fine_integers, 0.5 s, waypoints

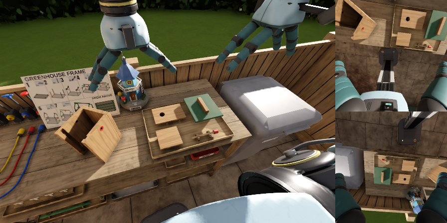R 325 -349 486, 0 0 -100, 0 100 0, 112, tips 19 -94 113, 19 94 113, -19 94 113, -19 -94 113. L 407 -64 459, 0 0 -100, 0 -100 0, 112, tips 19 95 113, 19 -94 113, -19 -94 113, -19 94 113. Base. Head -23 49. Camera 125 -33 648, 60 -25 -76, -38 -92 0
32460,-34861,48573,-1,-31406,-49,11170,1858,-9383,11322,1857,9373,11332,-1857,9373,11332,-1857,-9373,11332,40740,-6370,45895,-31392,-3,27,11170,1856,9458,11263,1857,-9396,11312,-1857,-9397,11311,-1857,9424,11287,0,0,0,-3945,8564

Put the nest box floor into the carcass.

32492,-34859,48587,-1,-31400,-42,11170,1858,-9450,11256,1857,9468,11233,-1857,9468,11233,-1857,-9468,11233,40783,-6376,45906,-31394,-5,31,11170,1856,9475,11245,1857,-9430,11220,-1857,-9430,11220,-1857,9436,11217,2887,-7839,-293,-3945,8564
